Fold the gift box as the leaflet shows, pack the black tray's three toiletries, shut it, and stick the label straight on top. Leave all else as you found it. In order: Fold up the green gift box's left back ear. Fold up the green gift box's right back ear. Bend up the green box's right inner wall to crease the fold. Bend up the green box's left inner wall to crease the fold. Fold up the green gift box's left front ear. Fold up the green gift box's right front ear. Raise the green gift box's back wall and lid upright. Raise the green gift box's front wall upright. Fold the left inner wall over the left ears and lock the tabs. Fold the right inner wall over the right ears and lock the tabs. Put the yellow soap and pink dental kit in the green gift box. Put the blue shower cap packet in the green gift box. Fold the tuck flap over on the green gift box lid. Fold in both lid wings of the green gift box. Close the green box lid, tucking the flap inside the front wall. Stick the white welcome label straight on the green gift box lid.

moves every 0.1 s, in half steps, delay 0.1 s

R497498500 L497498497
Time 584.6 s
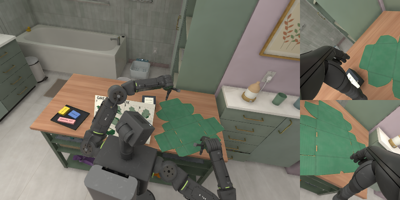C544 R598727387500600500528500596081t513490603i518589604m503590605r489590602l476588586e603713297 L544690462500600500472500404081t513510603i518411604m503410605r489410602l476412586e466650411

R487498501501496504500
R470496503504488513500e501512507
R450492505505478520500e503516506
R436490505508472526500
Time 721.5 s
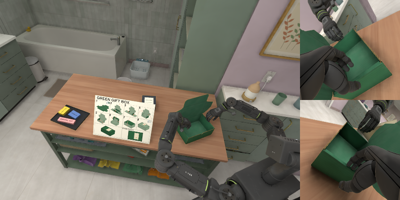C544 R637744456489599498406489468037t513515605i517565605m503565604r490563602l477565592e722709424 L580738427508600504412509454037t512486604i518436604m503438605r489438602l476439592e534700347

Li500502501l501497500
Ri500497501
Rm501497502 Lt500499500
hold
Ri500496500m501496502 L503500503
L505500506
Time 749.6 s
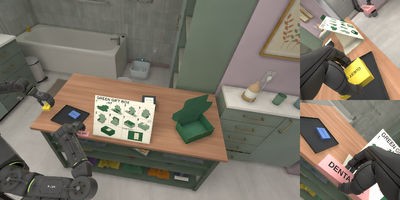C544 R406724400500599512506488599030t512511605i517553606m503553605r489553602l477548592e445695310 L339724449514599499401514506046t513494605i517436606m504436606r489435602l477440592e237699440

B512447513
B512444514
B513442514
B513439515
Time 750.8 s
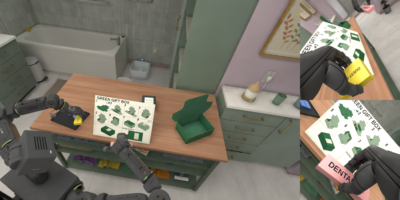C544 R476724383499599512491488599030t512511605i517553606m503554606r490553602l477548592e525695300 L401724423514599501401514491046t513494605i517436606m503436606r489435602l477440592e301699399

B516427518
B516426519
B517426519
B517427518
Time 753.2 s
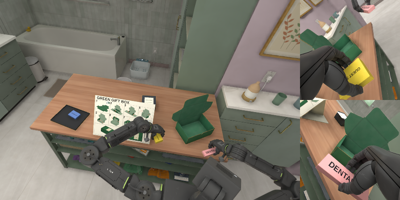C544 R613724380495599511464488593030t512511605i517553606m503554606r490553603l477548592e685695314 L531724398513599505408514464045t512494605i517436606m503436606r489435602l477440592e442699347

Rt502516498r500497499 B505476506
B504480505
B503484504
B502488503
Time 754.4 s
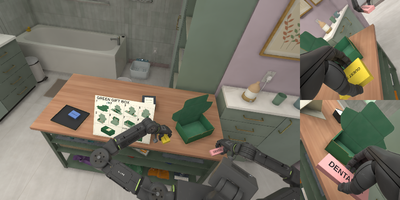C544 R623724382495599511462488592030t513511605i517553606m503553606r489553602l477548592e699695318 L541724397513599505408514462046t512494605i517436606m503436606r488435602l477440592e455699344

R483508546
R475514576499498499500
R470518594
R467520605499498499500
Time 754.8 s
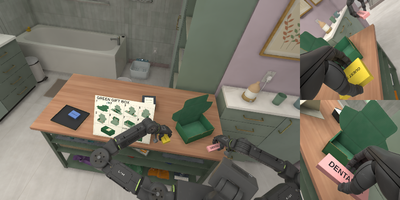C544 R620726391495599510462489592030t513511605i517553606m503553606r489553602l477548592e696695325 L541724397513599505408514462046t513494605i517436606m503436606r488435602l477440592e455699344

R465520606499498499500t500516497i500489496m500497498e445498582
R464520608
R464520608499498499500
R464518608
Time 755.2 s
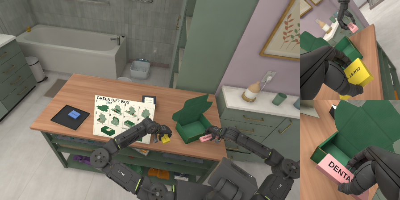C544 R614730411496600508460491591030t512510604i518552606m503553605r489553602l477548592e687695340 L541724397513599505408514462046t513494605i517436606m503436606r488435602l477440592e455699344

R467520605
R471516592501500499500
R478514573
R486508543
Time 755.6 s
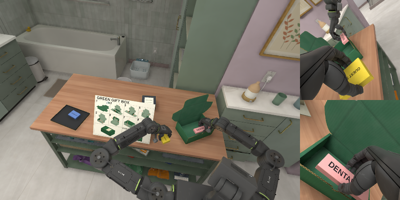C544 R608733430497600506459493591030t512510604i518552605m503553605r489553602l477548592e674697352 L541724398513599505408514462046t513494605i517436606m503436606r488435602l477440592e455699344

hold
hold
hold
hold
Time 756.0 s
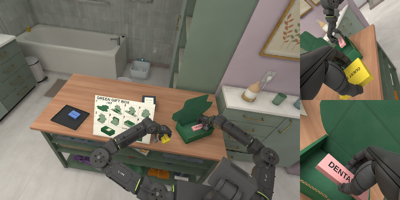C544 R606734434497600507459492591030t512510604i518552605m503553605r489553602l477548592e670698356 L541724397513599505408514462046t513494605i517436606m503436606r488435602l477440592e455699344

R498518504492500497500
R495540513482500492500
R492558515473500489500e448512532
R494566511473500489500e450512528
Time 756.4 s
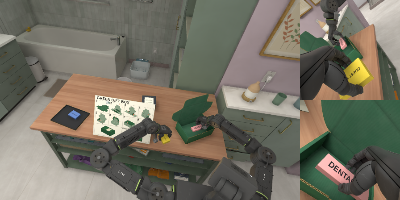C544 R606739435500600500459500591030t512510604i518552605m503553605r489553602l477548592e667699357 L541724397513599505408514462046t513494605i517436606m503436606r488435602l477440592e455699344

R497570506482500492500 Lt499485499i501508498m501505498r501501500
R500574500492500494500
R503572497497500497500i499490497m501498500r501497499
R502570496
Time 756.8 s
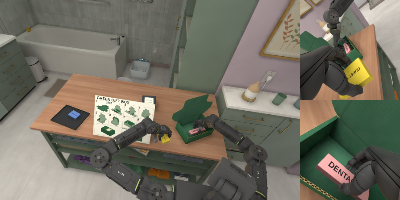C544 R605752436505599489460512591030t512510604i518552605m503553605r489553602l477548592e661703361 L541724397513599505408514462045t512494605i518436605m504436605r489435602l477440592e455699344

R500556497
R502538496t500513499i499492498r500498499
R505518490t500504500i500497499m500499500r500499500 Lt501485499m500504499
R509504483t500499500i501500500m500501500r500501500l500501500
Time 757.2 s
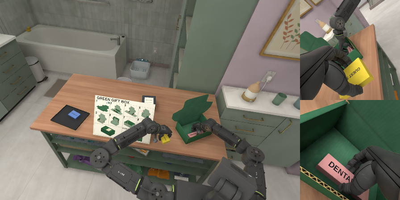C544 R605761436505599489460512591030t512510604i517553606m504553606r490553602l477548592e660708361 L541724398513599505408514462045t512494605i518436605m504436605r489435602l477440592e455699344

R508500485t500499500i500501500m500502500r500502500l500502500
Rt500499500i500502500m500503500r500502500l500503500
Rt500498500i500503500m500503500r500503500l500503500
Rt500495500i500507500m500507500r500507500l500507500
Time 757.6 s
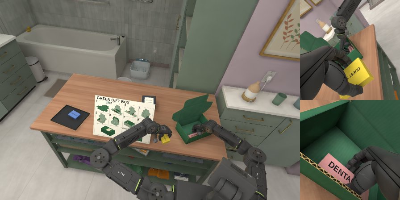C544 R606762434505599489460512591034t512508604i518555606m504556606r490555602l477551592e662708360 L541724397513599505408514462045t512494605i518436605m504436605r489435602l477440592e455699344

Rt501496500i500511500m500510500r500510500l500509500
Rt501498500r500509500l500514500
Rt501500500l500511500 Lt502485499i499508499
Rt501501500l500508500
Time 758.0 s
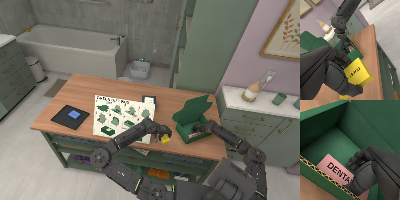C544 R606762434505599489460512591047t512505604i518565606m504565606r490564602l477562592e662708360 L541724397513599505408514462045t512494605i518436605m504436605r489435602l477440592e455699344

R503490497t500501500
R503468497t500502500
R502440496501500501500m499500499
R502408496506500503500e509452495
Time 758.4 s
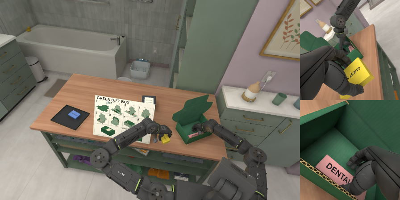C544 R606759434505599489460512591047t513507604i518566606m504566606r490566602l477568592e662708360 L541724397513599505408514462046t513494605i518436605m504436605r489435602l477440592e455699344

R504388493513500505500t500502500
R509384486524500511500t500503500
R522400468529500514500t500504500
R545428439525498512500t500505500
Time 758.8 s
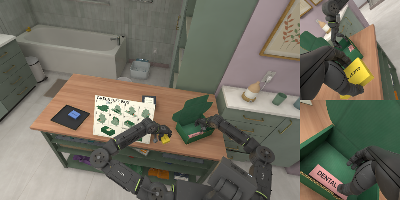C544 R607740433501600499459501591044t513509604i518566606m503566605r490566602l477568592e666699358 L540724397513599505408514462046t513494605i518436605m504436605r489435602l477440592e455699344

R565454414515498508500
R575470402507498504500
R578478397503498503500
R578482397e578498399
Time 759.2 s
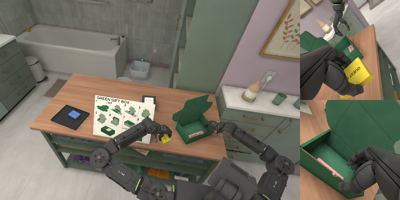C544 R618731419496599510459490591041t513513604i518566606m503566605r490566602l477568592e683697345 L541724397513599505408514462046t513494605i518436605m504436605r489435602l477440592e455699344

R577482395501498501500 L507500504
R578484397 L523504519
R580484395501496501500 L545508537t499485499r500502500
R581484397 L567512557500498500500
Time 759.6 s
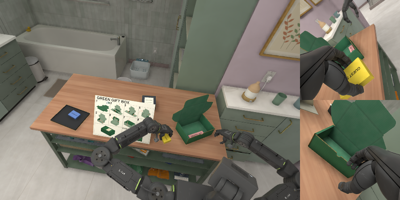C544 R632727400495599512458487590040t513513604i518566606m503566605r490566602l477568592e697698325 L543724400513599505408514462046t513494605i518436605m504436605r489435602l477440592e456698346

R578482399 L581514569
R571484406500498500500 L587516575
R556486423501498501500 L587518575503498500500e579486582
R534492452 L587516575
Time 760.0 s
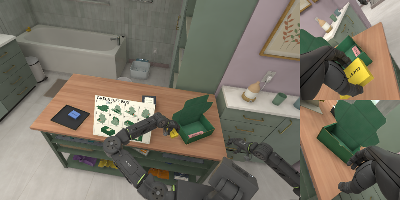C544 R646724383494599513457486589040t513513604i518566606m503566605r490566602l477568592e704700302 L558727412513599504408513462045t513494605i518436605m504436605r489435602l477440592e467696361

L587516575
L587516578501496499500
R499500499497500500500 L587518578
R499500499 L585516576
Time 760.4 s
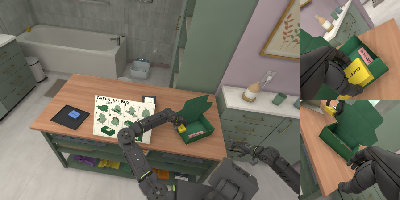C544 R649724379494599513457485589040t513513604i518566606m503566605r490566602l477568592e704701293 L574731426512599505409513461045t513494605i518436605m504436605r489435602l477440592e483695374

L581514569
L570512560e592506534
L552508544504498499500
L527504526
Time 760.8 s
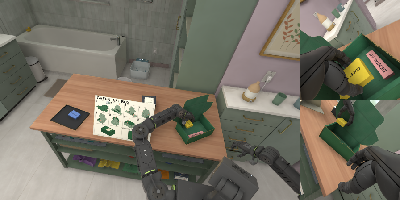C544 R649724379494599513457486589040t513513604i518566606m503566605r490566602l477568592e704701294 L588734439513599504409513460045t513494605i518436605m504436605r489435602l477440592e501697383

hold
L499498501
hold
hold
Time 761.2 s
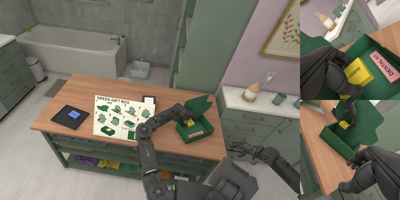C544 R649724379494599513457486589040t513513604i518566606m503566605r490566602l477568592e704701294 L590734441513599506410514460045t513494605i518436605m504436605r489435602l477440592e505697384

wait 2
R496498498 L496498498
L494498497
R496498498 Lt501485499m500504500
L496498498
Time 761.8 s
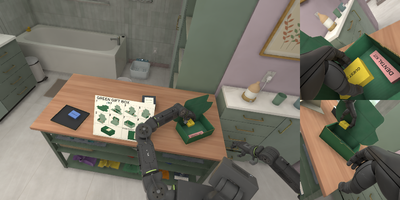C544 R649724379494599512457486589040t513513604i518566606m503566605r490566602l477568592e704701294 L590734441513599506410514460045t513494605i518436605m504436605r489435602l477440592e505697384

hold
hold
L503518497495500510500
L509540497491498520500
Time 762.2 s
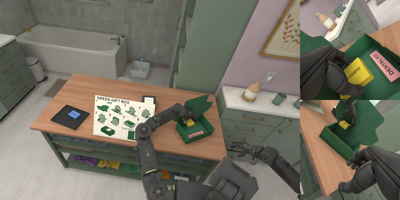C544 R649724379494599513457486589040t513513604i518566606m503566605r490566602l477568592e704701294 L590734441513599506410514460046t513494605i518436605m504436606r489435602l477440592e505697384

L511558498488498525500
L509566497488500525500
L503572497492500518500
L500572497
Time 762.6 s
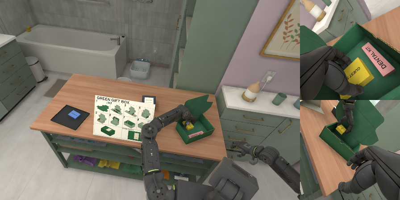C544 R649724379494599512457486589040t513513604i518566606m503566605r490566602l477568592e704701294 L591745441498600498409497459046t513494605i518436605m504436606r489435602l477440592e512699385

L497572497500500503500e511530503
L497568497
L499554499
L499538499t500489499i500506499m500503499
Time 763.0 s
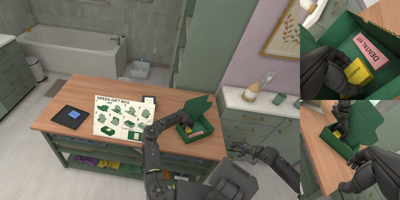C544 R649724379494599513457486589040t513513604i518566606m503566605r490566602l477568592e704701294 L591758441495600498409495459046t513494605i518436605m504436606r489435602l477440592e515704386

L494520497t500496500i500502500m500501500r500501500
L490506495t500501500i500499500m500499500r500499500l500499500
Lt500501500i500498500m500498500r500498500l500498500
Lt500502500i500498500m500498500r500497500l500497500
